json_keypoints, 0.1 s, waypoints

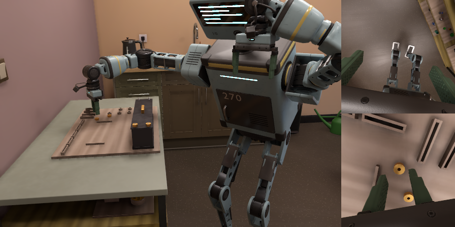R 433 -671 63, 0 1 -100, -32 -95 -1, 36. L 401 161 353, 0 0 -100, 0 -100 0, 110. Base. Camera 1254 519 546, -72 -60 -34, -63 78 -3
{"right": {"points": [432.5, -672.0, 182.6, 441.7, -644.9, 62.8, 424.2, -697.6, 62.4]}, "left": {"points": [400.9, 161.2, 473.3, 400.8, 96.0, 353.4, 400.9, 226.0, 353.2]}, "base": [0.0, 0.0, 0.000]}

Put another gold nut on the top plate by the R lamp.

{"right": {"points": [433.0, -673.9, 174.9, 441.7, -646.8, 55.1, 425.0, -699.7, 54.7]}, "left": {"points": [401.0, 161.4, 473.9, 400.8, 96.3, 354.0, 400.9, 226.3, 353.8]}, "base": [-0.4, -0.3, 0.000]}
